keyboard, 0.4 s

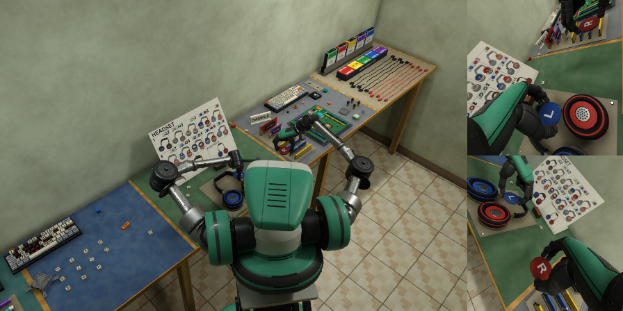R 244 1299 1387, 1 100 0, -96 1 29, 47, tips 15 15 124, 24 77 126, 6 77 126, -10 41 62, -21 40 56. L 23 1329 1257, 1 100 1, -3 1 -100, 48, tips 16 -11 125, 24 -74 125, 6 -74 125, -10 -40 62, -21 -39 56. Base. Camera 1426, 0 70 72, 100 0 0

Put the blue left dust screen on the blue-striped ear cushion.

R> x15 L> x15 thumb -1 -1 0 middle 0 -1 0 B -18 25 0.0
